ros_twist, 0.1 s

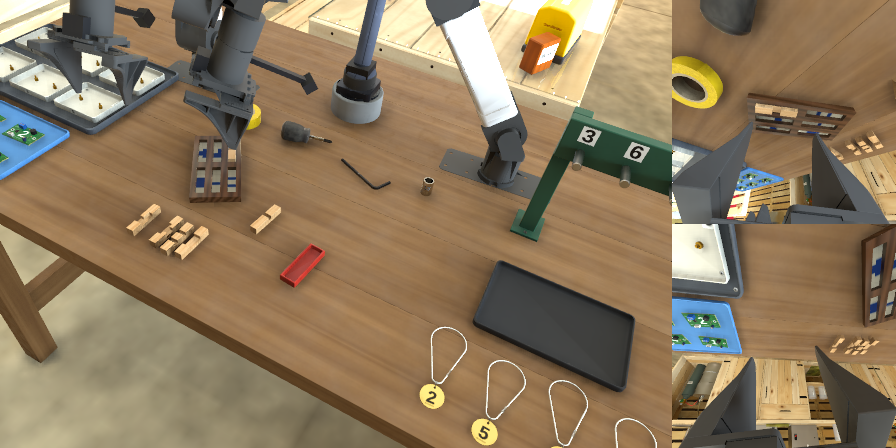R 336 -301 119, 42 3 -91, -24 97 -7, 75. L 252 -120 62, 22 -27 -94, 87 50 6, 75. Camera 865 284 593, -66 -23 -71, -40 91 9

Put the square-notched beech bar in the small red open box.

right_twist: {linear: {x: 0.000, y: 0.000, z: 0.000}, angular: {x: 0.00, y: 0.00, z: 0.00}}
right_gripper: {position: 0.075}
left_twist: {linear: {x: -0.002, y: -0.010, z: -0.006}, angular: {x: -0.04, y: -0.01, z: 0.00}}
left_gripper: {position: 0.075}
